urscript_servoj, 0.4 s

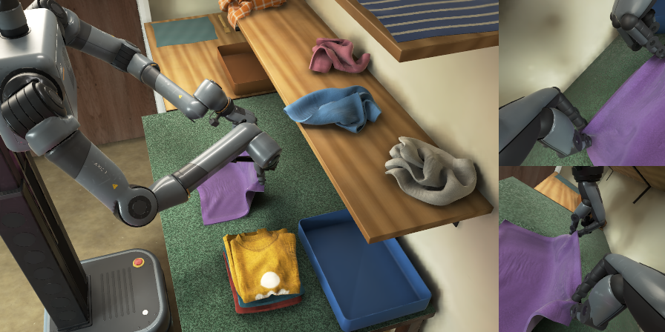R joints 27 27 -23 85 60 -71 -42, 602 -143 104, 0 0 -100, 41 91 0, 1, tips 17 27 123, 23 45 123, 6 45 64, -14 43 57. L joints 38 30 -62 92 13 -66 62, 598 41 101, 1 6 -100, -99 14 0, 0, tips 15 -34 124, 24 -48 124, 6 -45 63, -14 -43 56. Torso joints 729. Base. Camera 302 -1092 1070, 19 71 -68, 96 -28 -2
servoj([0.4653, 0.4765, -0.4007, 1.4922, 1.0425, -1.2337, -0.7334]) # right
rq_move(252) # right
set_thumb([0.017, 0.027, 0.123]) # right
set_index([0.023, 0.045, 0.123]) # right
set_middle([0.006, 0.045, 0.064]) # right
set_ring([-0.014, 0.043, 0.057]) # right
servoj([0.6577, 0.5287, -1.0849, 1.6065, 0.2250, -1.1596, 1.0805]) # left
rq_move(255) # left
set_thumb([0.015, -0.034, 0.124]) # left
set_index([0.024, -0.048, 0.124]) # left
set_middle([0.006, -0.045, 0.063]) # left
set_ring([-0.014, -0.043, 0.056]) # left
set_torso([0.729])
set_base([0.000, 0.000, 0.0000])

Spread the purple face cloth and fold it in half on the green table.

servoj([0.3976, 0.5032, -0.3884, 1.6089, 1.0405, -1.2569, -0.7030]) # right
rq_move(254) # right
set_thumb([0.018, 0.039, 0.120]) # right
set_index([0.022, 0.037, 0.119]) # right
set_middle([0.006, 0.044, 0.064]) # right
set_ring([-0.013, 0.042, 0.057]) # right
servoj([0.6072, 0.5507, -1.0721, 1.7047, 0.1820, -1.2243, 1.1340]) # left
rq_move(254) # left
set_thumb([0.019, -0.050, 0.119]) # left
set_index([0.023, -0.034, 0.118]) # left
set_middle([0.006, -0.045, 0.064]) # left
set_ring([-0.013, -0.042, 0.056]) # left
set_base([0.000, 0.000, 0.0003])
